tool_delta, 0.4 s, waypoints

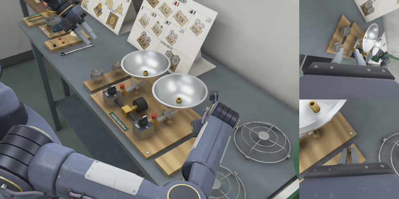R 175 746 705, -4 83 56, 100 0 8, 11. L -233 598 1061, 61 75 -26, 67 -66 -33, 35. Base. Camera 765, 0 65 76, 100 1 0

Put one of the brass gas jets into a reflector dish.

R577497402488500517489 L500500500 B500500500
